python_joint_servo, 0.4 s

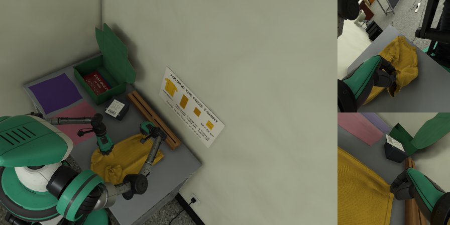R joints 48 25 -37 56 80 -63 -63, 600 -161 39, 6 10 -99, 41 90 11, 0, tips 17 48 121, 16 59 126, 4 51 123, -13 50 122, -27 52 109. L joints 41 19 -57 101 67 -86 -51, 344 -47 80, 4 10 -99, 40 91 11, 0, tips 17 -49 120, 19 -61 126, 4 -54 124, -13 -53 122, -27 -54 109. Torso joints 311. Base. Camera -166 -467 1534, 55 14 -82, 51 -84 19
right.servo_j([0.846, 0.443, -0.648, 0.975, 1.393, -1.104, -1.108])
right.gripper.move(0.000)
right.move_thumb(0.017, 0.048, 0.121)
right.move_index(0.016, 0.059, 0.126)
right.move_middle(0.004, 0.051, 0.123)
right.move_ring(-0.013, 0.050, 0.122)
right.move_little(-0.027, 0.052, 0.109)
left.servo_j([0.723, 0.330, -0.989, 1.766, 1.168, -1.508, -0.883])
left.gripper.move(0.000)
left.move_thumb(0.017, -0.049, 0.120)
left.move_index(0.019, -0.061, 0.126)
left.move_middle(0.004, -0.054, 0.124)
left.move_ring(-0.013, -0.053, 0.122)
left.move_little(-0.027, -0.054, 0.109)
torso.move(0.311)
base.move(0.000, 0.000, 0.000)

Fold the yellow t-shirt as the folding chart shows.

right.servo_j([0.819, 0.462, -0.592, 0.959, 1.476, -1.130, -1.219])
right.move_thumb(0.020, 0.069, 0.109)
right.move_index(0.020, 0.038, 0.117)
right.move_middle(0.004, 0.047, 0.121)
right.move_ring(-0.013, 0.051, 0.122)
right.move_little(-0.027, 0.053, 0.109)
left.servo_j([0.750, 0.238, -1.047, 1.768, 1.050, -1.521, -0.690])
left.move_thumb(0.019, -0.069, 0.109)
left.move_index(0.019, -0.040, 0.118)
left.move_middle(0.004, -0.048, 0.121)
left.move_little(-0.027, -0.053, 0.109)
